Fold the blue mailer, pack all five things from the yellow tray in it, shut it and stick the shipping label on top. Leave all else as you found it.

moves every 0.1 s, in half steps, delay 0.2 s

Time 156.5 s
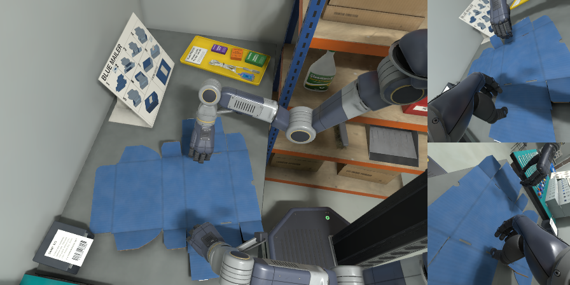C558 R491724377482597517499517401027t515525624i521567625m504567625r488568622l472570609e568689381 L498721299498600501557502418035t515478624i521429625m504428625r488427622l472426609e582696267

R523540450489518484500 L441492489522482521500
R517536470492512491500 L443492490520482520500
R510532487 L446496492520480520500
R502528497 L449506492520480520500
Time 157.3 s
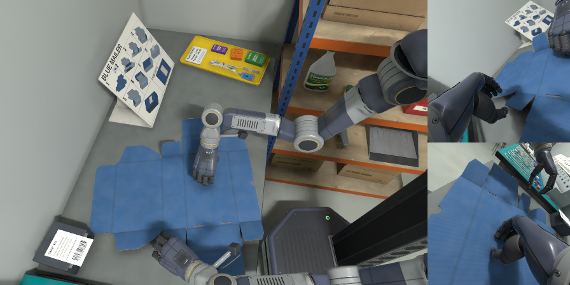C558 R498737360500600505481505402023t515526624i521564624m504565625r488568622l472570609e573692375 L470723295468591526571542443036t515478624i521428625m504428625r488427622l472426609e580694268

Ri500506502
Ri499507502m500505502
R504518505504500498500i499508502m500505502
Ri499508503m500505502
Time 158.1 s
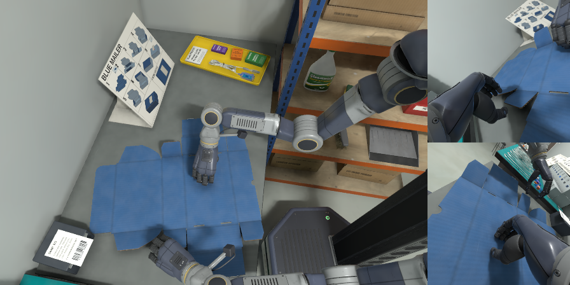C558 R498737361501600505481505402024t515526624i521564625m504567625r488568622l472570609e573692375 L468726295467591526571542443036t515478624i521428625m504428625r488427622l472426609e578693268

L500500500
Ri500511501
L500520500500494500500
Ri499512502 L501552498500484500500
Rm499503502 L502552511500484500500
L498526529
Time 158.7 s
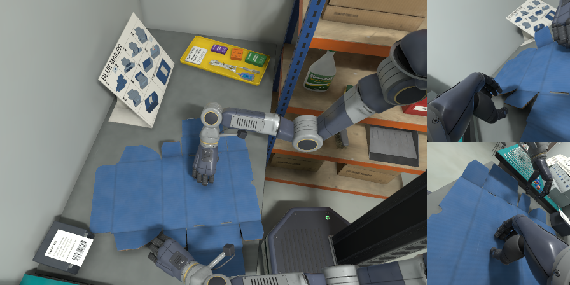C558 R498737361501600505481505402025t515526624i521565625m504568625r488568622l472570609e573692375 L467727295466591526572542445036t515478624i521428625m504428625r488427622l472426609e578693268

R502520501i499513502 L494488538
L494454538
L493442542
Ri500514502 L492452554
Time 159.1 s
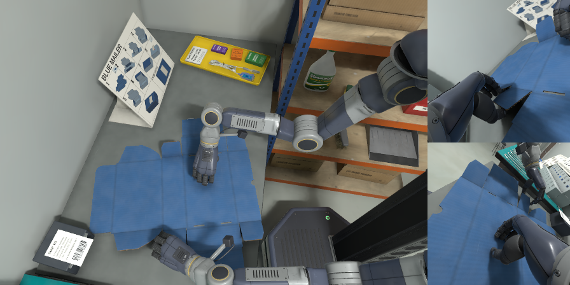C558 R498737361501600505481505402025t515526624i521565625m504568625r488568622l472570609e573692375 L467734299465591523576542450036t515478624i521428625m504428625r488427622l472426609e580694271

L491470566500500497500
L491486573498500496500
Ri500515502 L491506573495500494500
Ri500516503m500503503 L490524570494500491500
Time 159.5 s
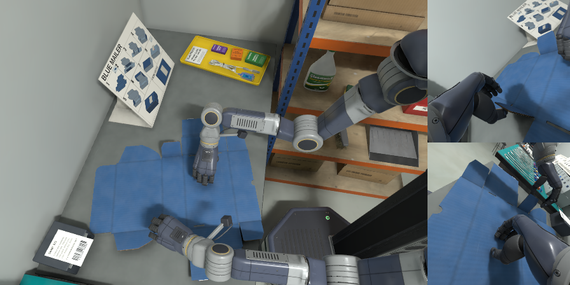C558 R498737361501600505482505402025t515526624i521565625m504568625r488568622l472570609e573692375 L466723312465591523576542450036t515479624i521428625m504428625r488427622l472426609e578693274

L492542561493500490500t501499501
L492556551493500490500
Ri500516502 L495524524496500492500
Rm499502502 L500460493t501499500
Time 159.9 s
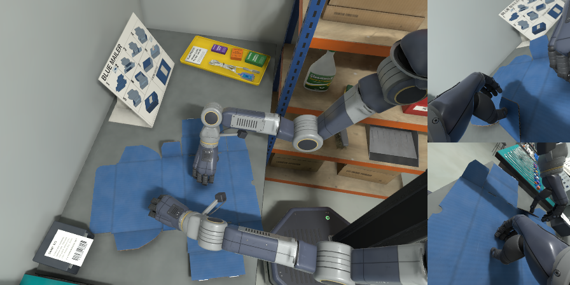C558 R498737361501600505482505402026t515526624i521566625m504568626r488568622l472570609e573692375 L464727327471594519578535448036t514479624i521428625m504428625r488427622l472426609e572688280

L505420469
L514416458
Rm499502501 L535438453502506501500t500500499
L565468453504516505500
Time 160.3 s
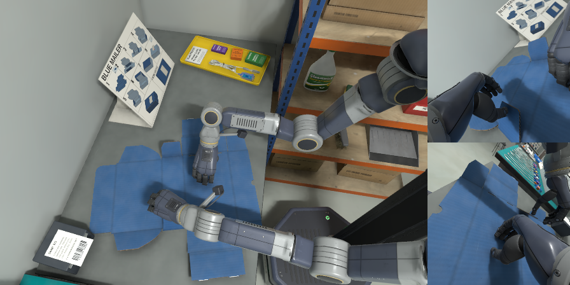C558 R498737361501600505482505402026t515526624i521567626m504568626r488568622l472570609e573692375 L464722327474595517579531447035t515478625i521428625m504428625r488427622l472426609e570687281

Ri501516501 L585486453505520506500t500501500
L589492454506520505500
L589496454506522505500
Ri500516502 L589496457508522506500
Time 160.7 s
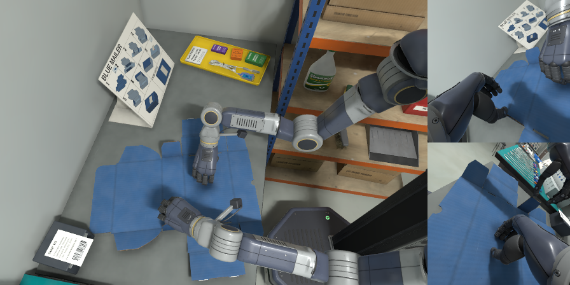C558 R498737361501600505482505402026t515526624i521567625m504568626r488568622l472570609e573692375 L476713317472594522573535442035t515478624i521428625m504428625r488427622l472426609e581694274

L591500461506522505500
Ri500515502 L594506468503522502500
L595512476502524501500
L596518482502524501500
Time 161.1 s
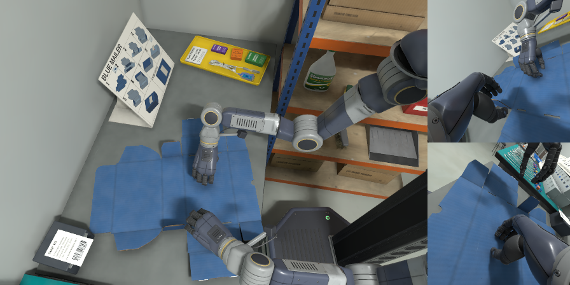C558 R498737361501600505481505402026t515526624i521568625m504568625r488568622l472570609e573692375 L496712308472591530562541433036t515479625i521428625m504428625r488427622l472426609e597701269

L595520483501524498500
L596522484500524497500
L581538488501520498500
L559564494500514500500
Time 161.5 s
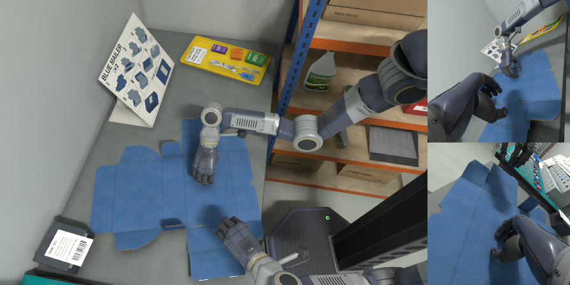C558 R498737361501600505481505402026t515526624i521568625m504568625r488568622l472570609e572692375 L517715304477591535549542424036t515479625i521428625m504428625r488427622l472426609e611703268

L534578501
L511578508
L499558522501502498500
Ri500514502 L495526534
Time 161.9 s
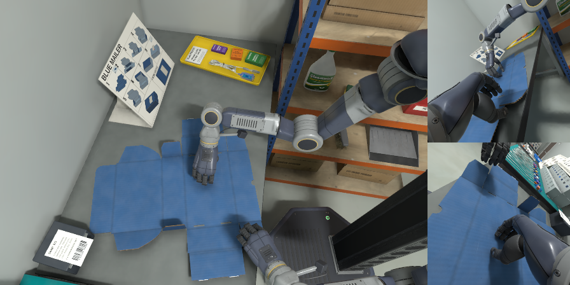C558 R498737361501600505481505402026t515526624i521568625m504568625r488568622l472570609e572692375 L531727303480591537541542419036t515479625i521428625m504428625r488427622l472426609e623703268

Ri500514503 L494488538
L495456536
L493444542
L492450554
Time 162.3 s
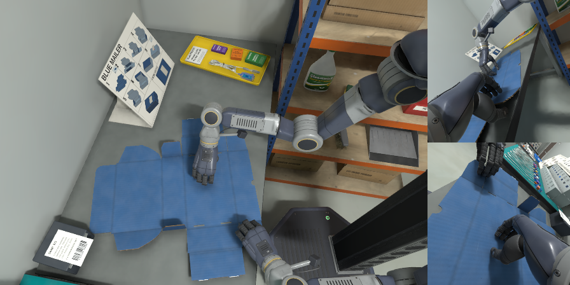C558 R498737361501600505481505402026t515526624i521568625m504567625r488568622l472570609e572692375 L531733309481591538540542419036t515479625i521428625m504428625r488427622l472426609e623703268

L492468564498500499500
L491486573497500498500
Ri500514501m500501500 L489506574492500497500t500498499
L490524570491500496500
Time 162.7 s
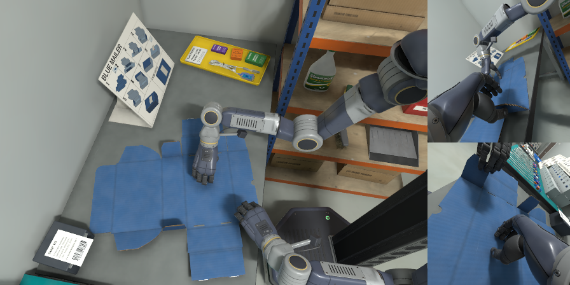C558 R498737361501600505481505402026t515526624i521567626m504568626r488568622l472570609e572692375 L529723320482591537541541419037t515480625i521428625m504428625r488427622l472426609e620703267

Rm501501500 L492542561491500496500
L492556551489500494500t500498500
L496534525488502499500
Rm500501500 L503488492489506502500t501498500
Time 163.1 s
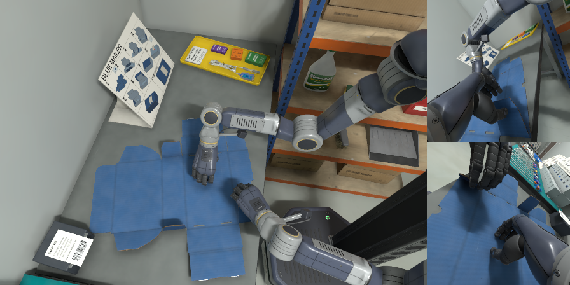C558 R498737361501600505481505402026t515526624i521567626m504568626r488568622l472570609e572692375 L528728335485594531542535416037t515479624i521428625m504428625r488427622l472426609e613703267

L507468478485512504500
L507476480478516506500
L505488486474520508500t500501500
L507492488474522508500
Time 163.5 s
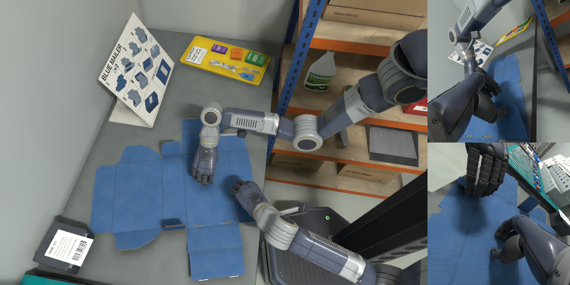C558 R498737361501600505481505402026t515526624i521568626m504568625r488568622l472570609e572692375 L528729336486596522537526411034t515477624i521428625m504428625r488427622l472426609e609703268

L507492488474522508500
Ri499513501 L508492486472520507500
L511494466479516504500
Ri499513502m499500500 L513498432
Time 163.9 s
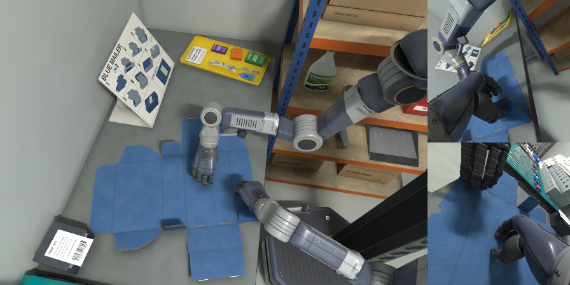C558 R498737361501600505481505402026t515526624i521568625m504568625r488568622l472570609e572692375 L529726333482598508524512404035t515478624i521428625m504428625r488427622l472426609e604702269

L512500434
L505500469500500500500
hold
Rm501500500 L499502502
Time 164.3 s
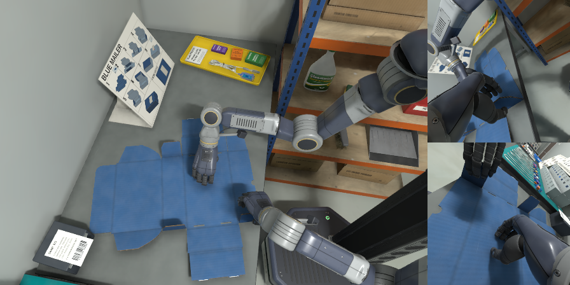C558 R498737361501600505481505402026t515526624i521568625m504568625r488568622l472570609e572692375 L532725323480598498515501401035t515478624i521428625m504428625r488427622l472426609e607703268

hold
hold
hold
L500502497
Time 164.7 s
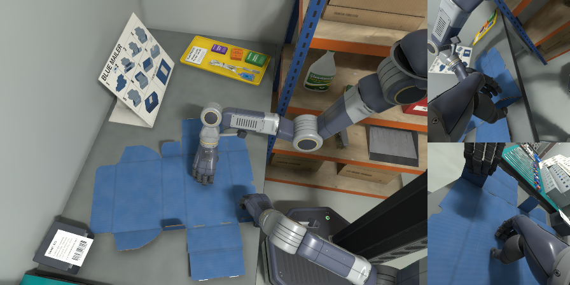C558 R498737361501600505481505402026t515526624i521567625m504568625r488568622l472570609e572692375 L532725321479598498514501401035t515478624i521428625m504428625r488427622l472426609e608703268

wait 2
Lm500501500r500501500
Lt500496500i500504500m500505500r500505500l500504500
Ri500513502 Lm500505500r500505500
Li500504500m500506499r500505500l500505500
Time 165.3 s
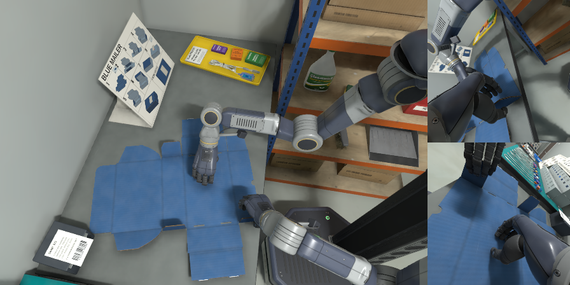C558 R498737361501600505481505402026t515526624i521567625m504568625r488568622l472570609e572692375 L532726320479598498514501401035t515478624i521428625m504428625r488427622l472426609e608703268

Lt500497500i500504500m500506499r500505500l500505500
Lt500497500i500504500m500505500r500505500l500505500
Lt500497500i500504500m500504500r500505500l500506500
Ri500513503 Lt500497500i500504500m500504500r500505500l500506500
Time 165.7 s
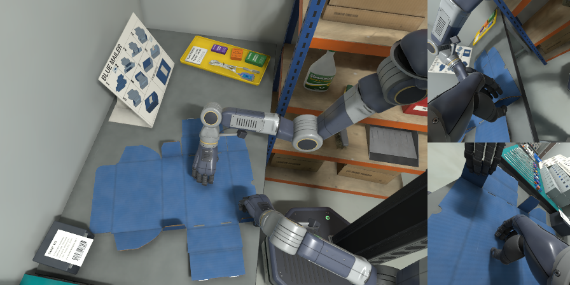C558 R498737361501600505481505402026t515526624i521567625m504568625r488568622l472570609e572692375 L532726320479598498514501401025t515474624i521433625m504435625r488434622l472431609e608703268

Lt500497500i500504500m500505500r500505500l500506500
Lt500496500i500504500r500505500l500506500
Lt500496500i500505500m500504500r500505500l501506500
Lt500496500i500505500m500505500r500505500l501506500
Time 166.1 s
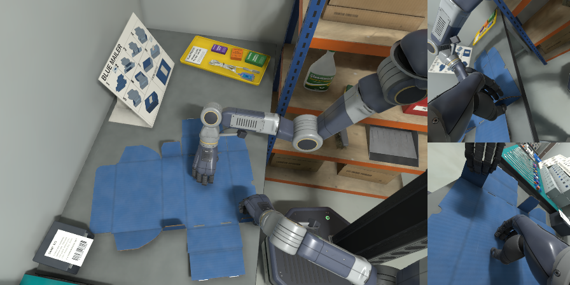C558 R498737361501600505481505402026t515526624i521567626m504568625r488568622l472570609e572692375 L532726320479598498514501401016t515470624i521438625m504441625r488440622l472439610e608703268

Ri500514501 Lt500496500i500505500m500505500r500506500
Lt499496500i500505500m500505500
Lt499496500i500505500
Lt500499500i500501500m500500499r500504500l500503500
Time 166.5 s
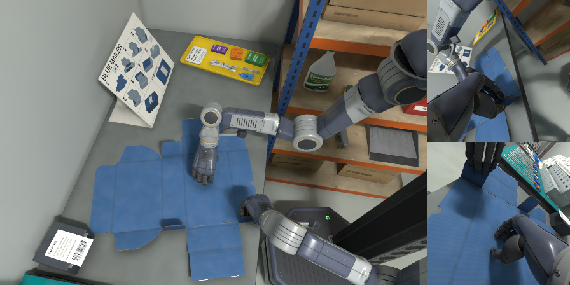C558 R498737361501600505481505402026t515526624i521567626m504568625r488568622l472570609e572692375 L532726320479598498514501401005t516466624i521444625m504447625r488447622l473446610e608703268

Lt501492497i500503498m500501498
Lt502486495i500505497m500503498r500503498
Lt502483494i500506497m500504499r501504498
L488494499500500503500r501505498
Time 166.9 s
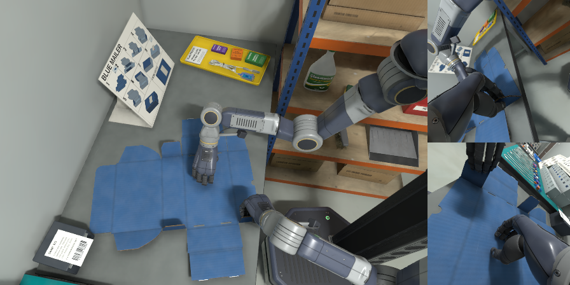C558 R498737361501600505481505402026t515526624i521567625m504568625r488568622l472570609e572692375 L532726320479598498514501401001t515465624i521449625m504448624r487450623l473449610e608703268

Ri499514502 L470484497500500507500t501484494r501504498l500501500
L456482495498498509500m501504498r501505498
L448486493498498509500
L443494493500498510500i499506498
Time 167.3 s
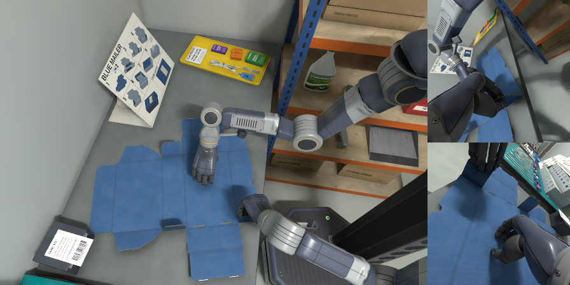C558 R498737361501600505481505402026t515526624i521567625m504568625r488568622l472570609e572692375 L531725320478598498514501401000t516463624i521450624m504449625r487449623l473450610e606703268

Ri500513502 L443502493499498512500
L445512494499498512500t497486495m500505497r501506497
L448522493499500512500e486496509
L453530493500500510500i499507497m500506497r500502499
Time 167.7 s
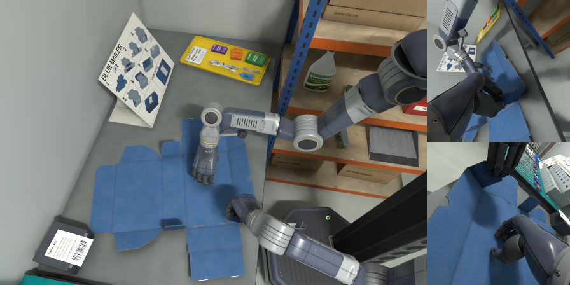C558 R498737361501600505481505402026t515526624i521568625m504568625r488568622l472570609e572692375 L519723319471596497514501401000t518462624i521449624m504449625r487450623l473450610e600701269

L458536493500500510500
L468532493498498509500
hold
hold
